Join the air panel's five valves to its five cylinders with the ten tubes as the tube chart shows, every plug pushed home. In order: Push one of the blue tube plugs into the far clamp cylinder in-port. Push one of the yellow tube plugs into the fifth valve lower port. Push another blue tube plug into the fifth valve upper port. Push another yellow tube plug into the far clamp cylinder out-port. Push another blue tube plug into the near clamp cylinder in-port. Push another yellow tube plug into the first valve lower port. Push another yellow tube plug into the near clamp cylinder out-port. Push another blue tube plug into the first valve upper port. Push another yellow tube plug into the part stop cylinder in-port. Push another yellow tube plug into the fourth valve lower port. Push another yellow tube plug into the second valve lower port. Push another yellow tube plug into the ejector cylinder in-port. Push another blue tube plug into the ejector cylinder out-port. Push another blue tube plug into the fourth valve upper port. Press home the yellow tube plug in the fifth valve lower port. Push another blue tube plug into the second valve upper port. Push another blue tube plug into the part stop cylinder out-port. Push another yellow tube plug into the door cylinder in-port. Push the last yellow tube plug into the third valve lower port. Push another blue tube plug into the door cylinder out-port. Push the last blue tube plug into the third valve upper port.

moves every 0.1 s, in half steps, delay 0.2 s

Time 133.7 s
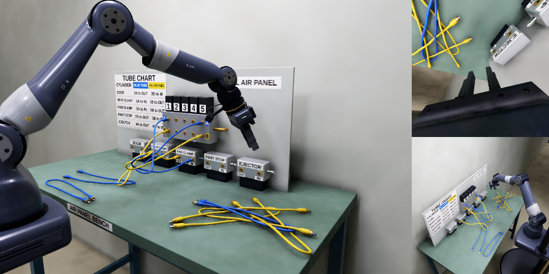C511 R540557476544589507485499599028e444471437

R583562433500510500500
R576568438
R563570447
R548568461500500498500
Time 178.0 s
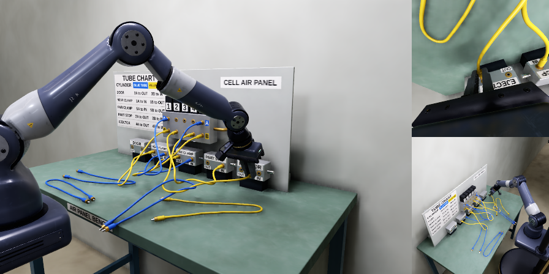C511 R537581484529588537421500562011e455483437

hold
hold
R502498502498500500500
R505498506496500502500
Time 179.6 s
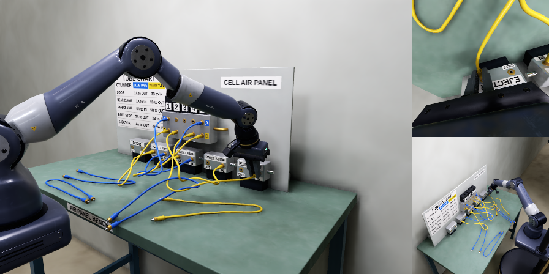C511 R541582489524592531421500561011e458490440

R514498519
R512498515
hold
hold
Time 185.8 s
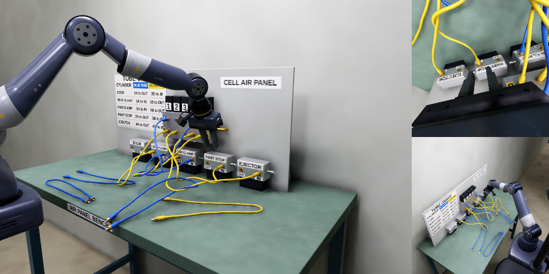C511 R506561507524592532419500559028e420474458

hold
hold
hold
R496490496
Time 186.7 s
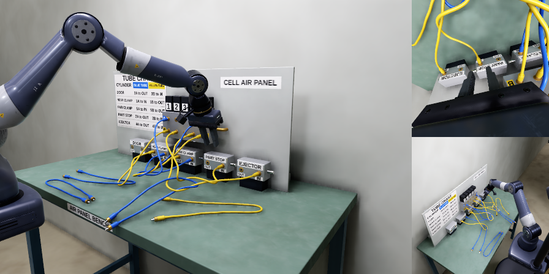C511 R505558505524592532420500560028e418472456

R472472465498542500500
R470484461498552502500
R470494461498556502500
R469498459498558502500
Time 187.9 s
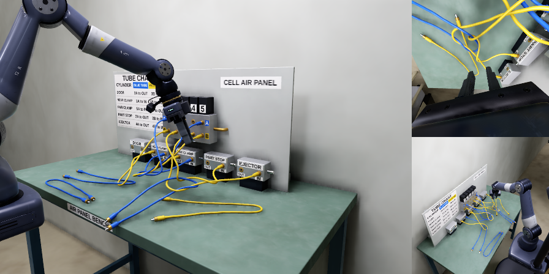C511 R486552481537593494517500599028e398456452

R464512462500560502500
R462514462500560502500
R462514462500560502500
R462516462502560502500
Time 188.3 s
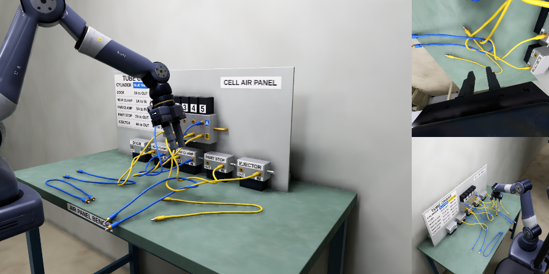C511 R478555472529593479559500581028e397456452

R462516462502560500500
R460516462500562500500
R460516464500562502500
R462518464502560502500
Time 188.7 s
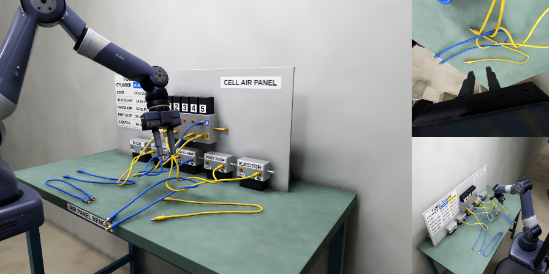C511 R470558464517594469588500547028e397456451

R462518464502558500500
R460518464500560500500
R460518466500560500500
R460520468502560500500
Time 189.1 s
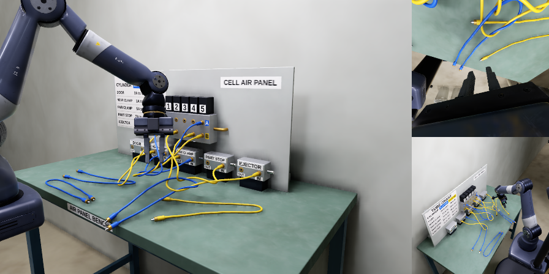C511 R462562457501594466600500504028e399456450

R460520468502560500500
R460524466500560500500
R456530461500554500500
R451538457502546500500
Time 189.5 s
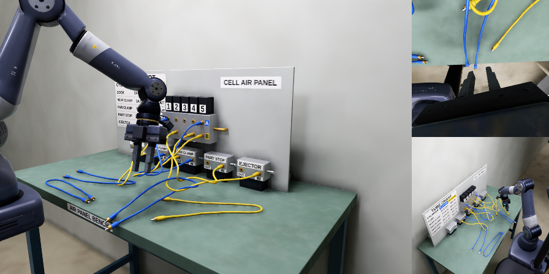C511 R453567450487595470591500459028e400456446

R449552453502534500500
R450564451500522500500
R459564460500512500500
R473558475
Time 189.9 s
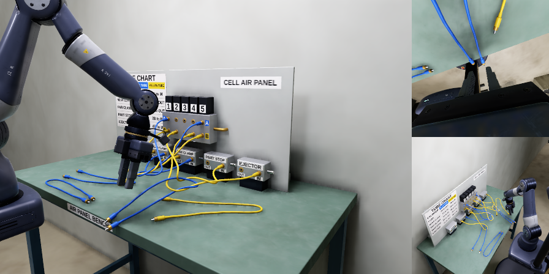C511 R443576441477595478572501430028e402456442

R485544488
R493528495
R500512498
R500502500
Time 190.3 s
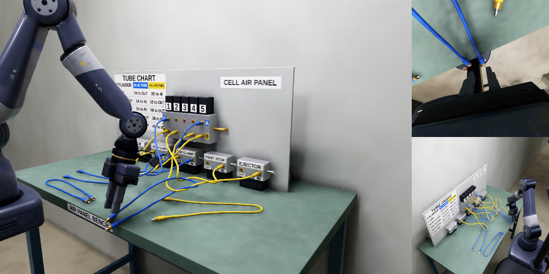C511 R437588434476595479568501426028e408460440

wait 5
R500500500
hold
hold
R502506498498496500500
R502512496494490503500
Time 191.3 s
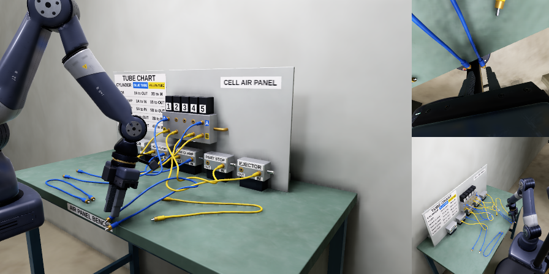C511 R437590434476595479568501427028e409461440

R503518494493484507500
R505524493493482507500
R503526494494488505500
R502524498498494502500
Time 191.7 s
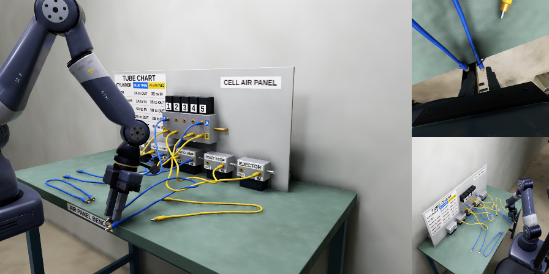C511 R438593433475593473574500433028e412463442

R500520498
R498514500
R498506500
hold
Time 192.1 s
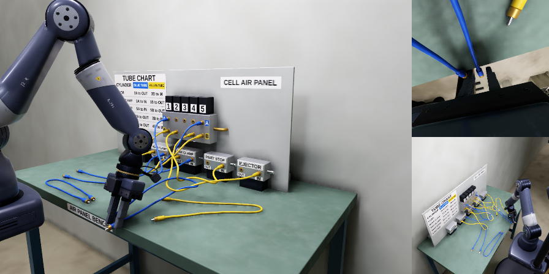C511 R438598433475592470577500436028e417467443

R500500498
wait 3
R498500500500500500472
hold
hold
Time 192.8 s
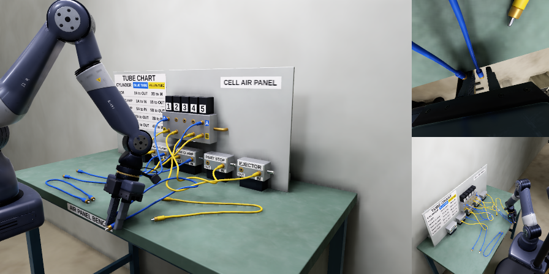C511 R438599433475592470577500436028e418468443

R500498500
hold
hold
hold
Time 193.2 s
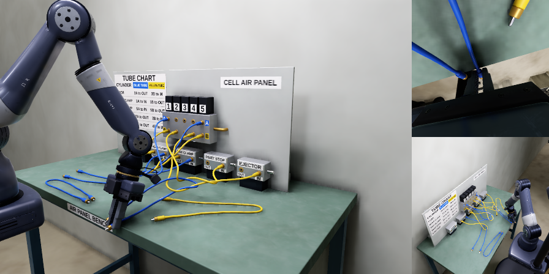C511 R438599433475592470577500436012e418468444

hold
R500488500
R500474500
R498454500
R498436500
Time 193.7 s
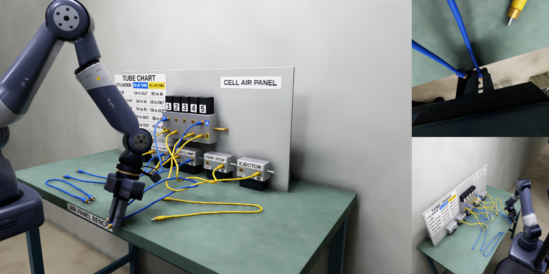C511 R438597433475592470577500436012e417467443

R500420500
R502410500498496500500
R509412505498486500500
R517420510498476502500
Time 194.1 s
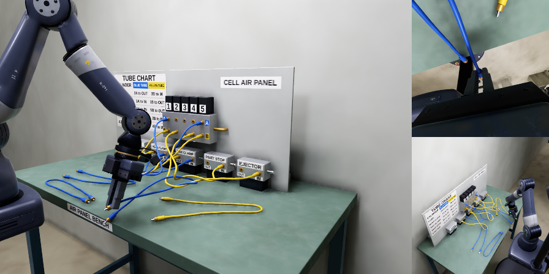C511 R438583433476592470577500436012e407460442

R530438515498464502500
R540448520498452502500
R543460524498446502500
R547468525498442500500
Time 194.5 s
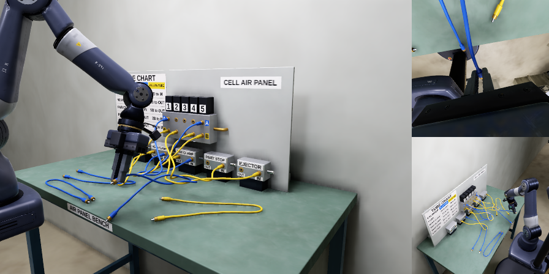C511 R443567436482592464589500455012e396453441

R547480525498444500500
R549484527498442500500
R547488527498442498500
R547488529500442498500
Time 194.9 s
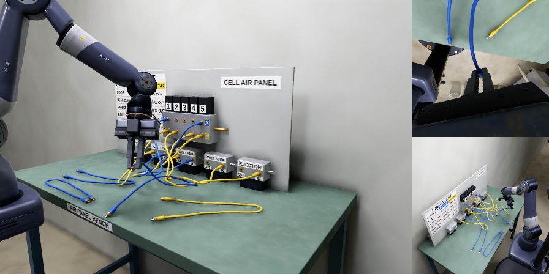C511 R454560441498591458600501496012e394453444

R547490529500442498500
R550492531498440498500
R548494531498442498500
R546494531500444500500
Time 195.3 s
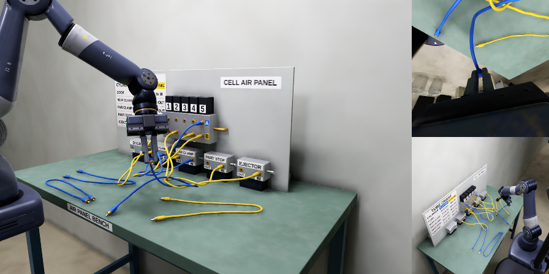C511 R464558448517590460592500539012e393453446

R548494531500442498500
R548496531500442498500
R546498533500440498500
R544498533500442498500
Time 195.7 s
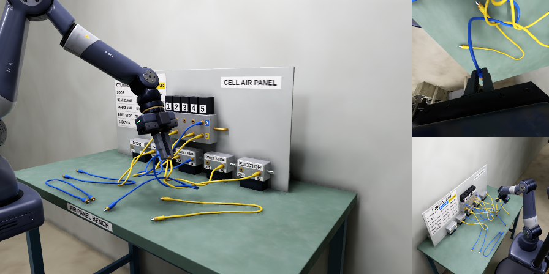C511 R475557455534589470566500575012e393453447

R544498533500444496500
R546500535500442496500
R544502535502442498500
R542502536502440498500
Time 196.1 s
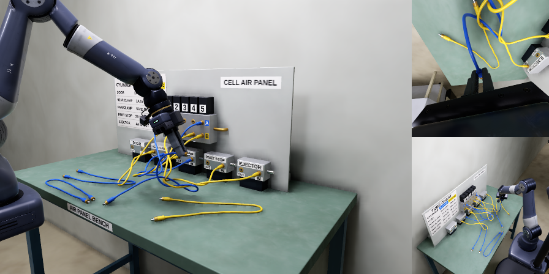C511 R485557462545588486529500596012e395454446

R542502536502440498500
R540502536502442498500
R540504536502440496500
R538506536502440496500
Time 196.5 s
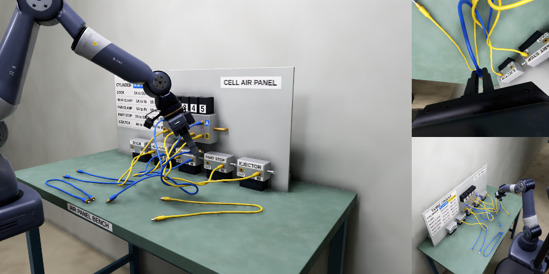C511 R494558470548588507485500599012e400456445

R540508536502442498500
R540510536502444498500
R546518539502448498500
R553526545502456498500
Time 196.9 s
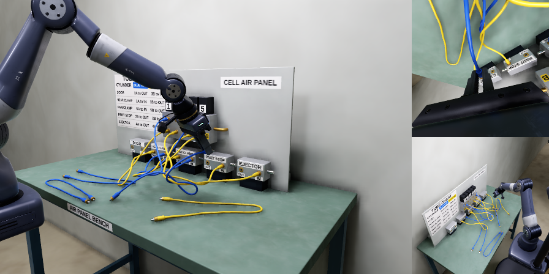C511 R503559478542587528445500583012e409461445

R559542548502468498500
R559554548502480498500
R551562543502490498500
R540560536
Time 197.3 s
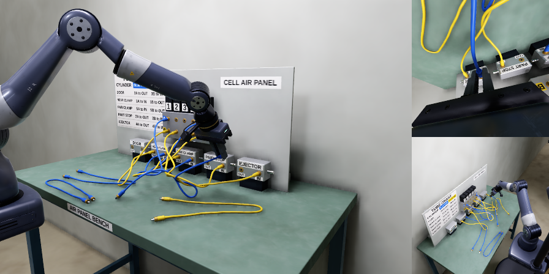C511 R515567487532586539423500564012e422473447

R529552529
R518540522
R512526515
R507516509
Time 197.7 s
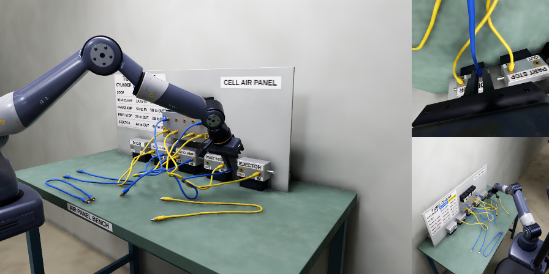C511 R524579495532586540422500562012e432488452

R502506504
hold
R498498498
hold
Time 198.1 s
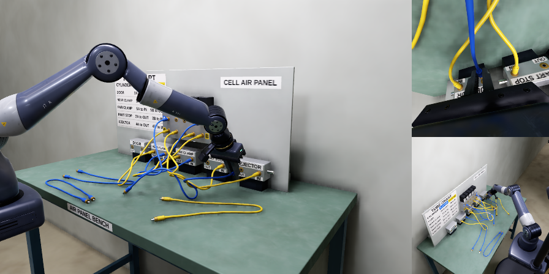C511 R525583497532586540422500562012e435492453

hold
hold
hold
R498496498
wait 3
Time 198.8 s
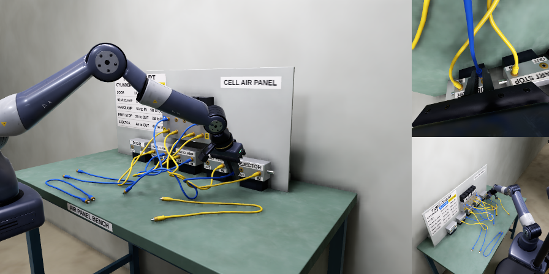C511 R525583497532586540422500562012e434492453

R500500504500498500500
R505500508
R507500513498498500500
R510498517
R510498517500498500500
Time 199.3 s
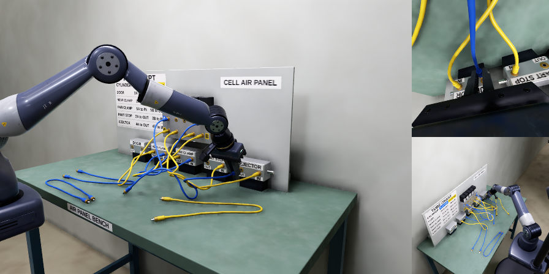C511 R526583498532586540421500562012e435493453

R509498513
R507498509
R505500512
hold
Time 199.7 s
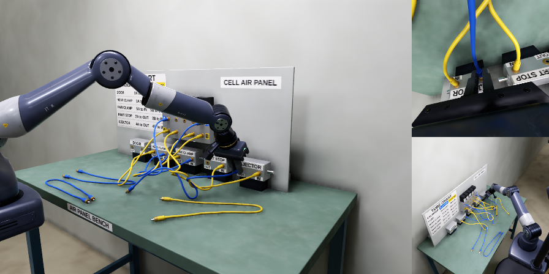C511 R528583500531586540421500561012e436496455

R503502508
hold
hold
R505502510
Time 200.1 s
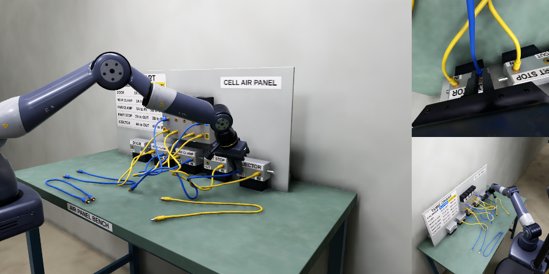C511 R529583501531586540421500561012e437497455

R505502512
R505502512
hold
R505502512
hold
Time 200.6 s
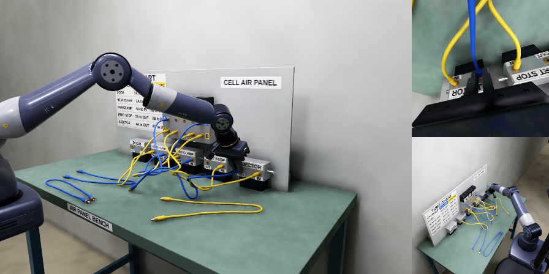C511 R529583501530587540421500561012e437498456

hold
R508502515
R510500519
R510500517
R510500519
R512500519
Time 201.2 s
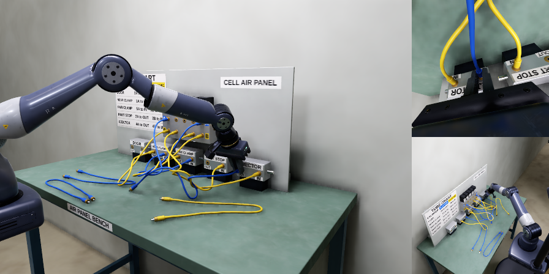C511 R529583502530587539421500561012e437498456

hold
hold
R505500512502500498500
R503500508500500500500
R503500508494500503500
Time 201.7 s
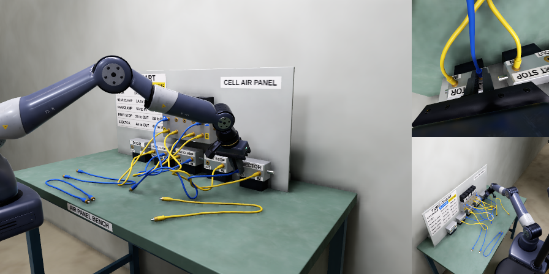C511 R529583502530587539420500561012e437499456

R503498510491500507500
R508498515492500505500
R510500519
R512500521
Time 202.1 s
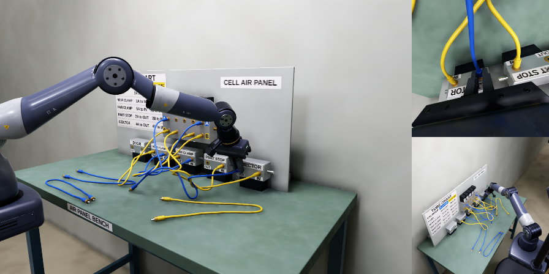C511 R529582502527590535421500561012e438501457

hold
hold
R507500513
R505500508
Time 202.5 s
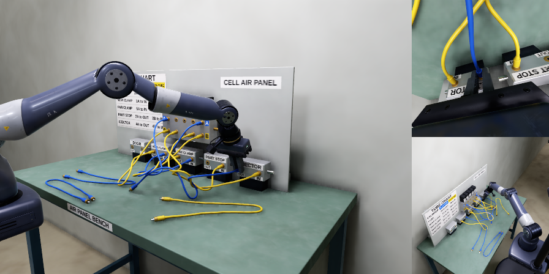C511 R529582502525591533421500561012e438503458

R500498502
R498498498
R496498496
hold
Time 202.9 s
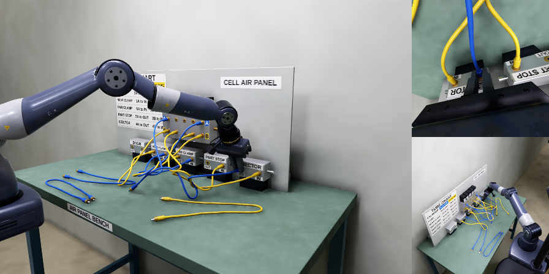C511 R529582502526591534421500561012e438501458

hold
R498498500500498502516
R498496500
R496488496500500500500
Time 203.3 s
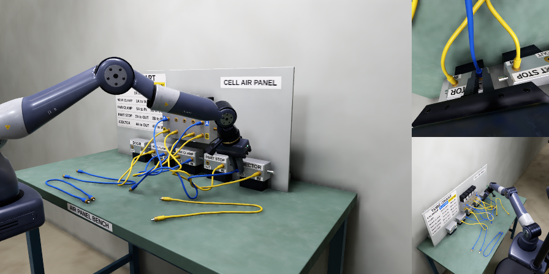C511 R529582502527590534421500561012e437500457

R491478491
R486464485
R486456481
R486460483
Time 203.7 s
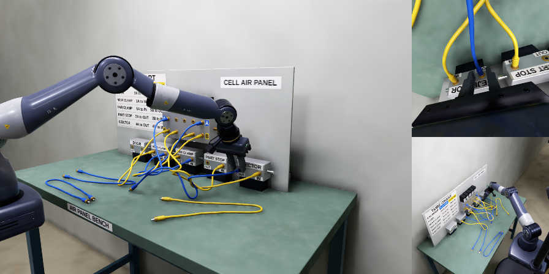C511 R529580501526590534421500561028e437498457

R489472487
R493484493
hold
hold
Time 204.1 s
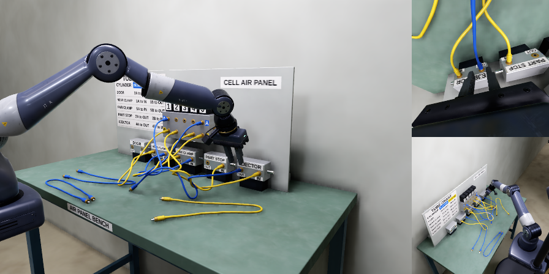C511 R526572498526590534421500561028e434491455

R498498500
hold
R496490496
R493482493
R487468487500498500500
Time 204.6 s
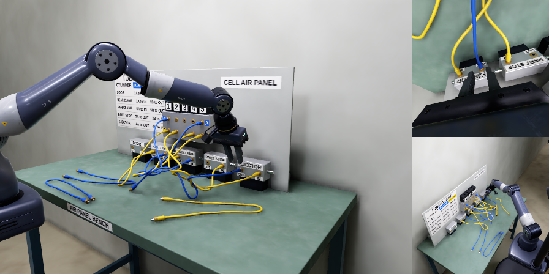C511 R526572497526590534421500561028e434491454

R478456482500494500500
R462450482500486500500
R442450482500476500500
R422458488500464500500
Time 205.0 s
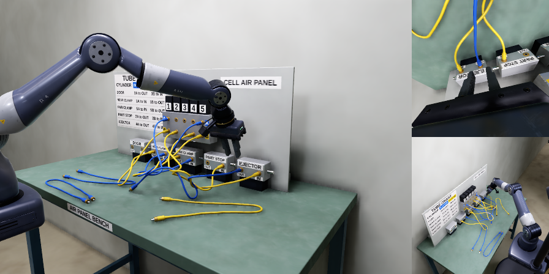C511 R522565495525590535418500558028e431486453

R409464492502454500500
R399470493502446500500
R397476493500444500500
R397478493500444502500
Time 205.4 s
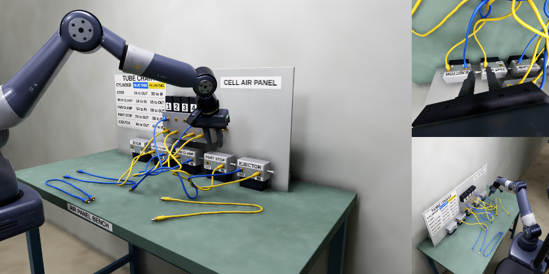C511 R505556492514590541405500532028e422473449

R395478493502442502500
R396484491502442502500
R396490491500444502500
R394502489500442502500
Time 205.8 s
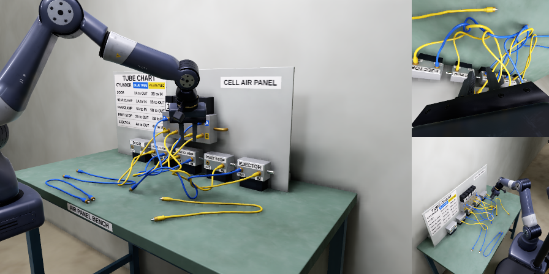C511 R483552491496590544400501491028e412464446

R394514489500442502500
R394526489500442502500
R398532489500446502500
R396538487500450502500
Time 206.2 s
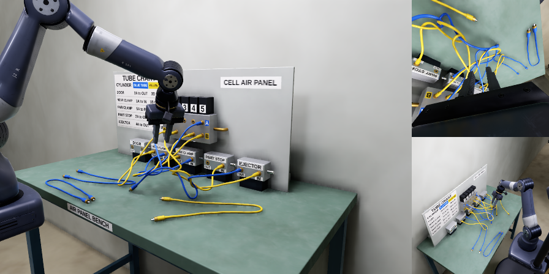C511 R461553489478590539413500450028e404458445

R398544487500458500500
R402552488500470500500
R413562491500480502500
R433576493500490502500
